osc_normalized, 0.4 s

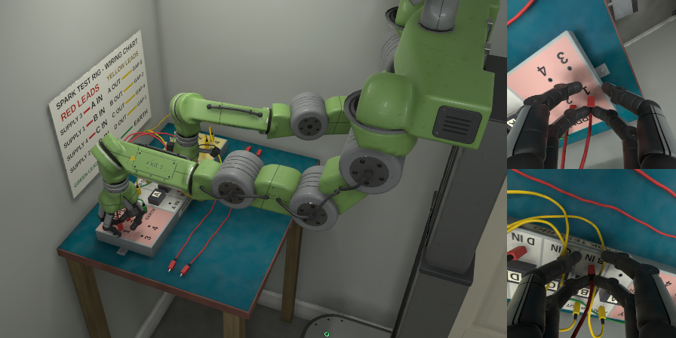R 597 -6 73, 9 3 -100, -33 94 0, 24, tips 18 -20 147, 18 20 147, -18 9 142, -18 -9 142. L 673 204 73, 8 -5 -100, 53 85 0, 25, tips 18 20 146, 18 -20 147, -18 -9 143, -18 8 143. Base. Camera 20 1010 1092, 26 -72 -64, -93 -36 2

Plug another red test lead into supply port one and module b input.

[0.008, -0.001, 0.010, 0.000, 0.000, 0.000, 0.95, 0.000, 0.061, -0.020, 0.000, -0.087, -0.028, 0.000, 0.052, 0.040, 0.000, -0.055, 0.036, 0.010, -0.001, 0.000, 0.000, 0.000, 0.000, 0.91, 0.000, -0.046, -0.016, 0.000, 0.068, -0.022, 0.000, -0.060, 0.036, 0.000, 0.058, 0.036, 0.000, 0.000, 0.000]
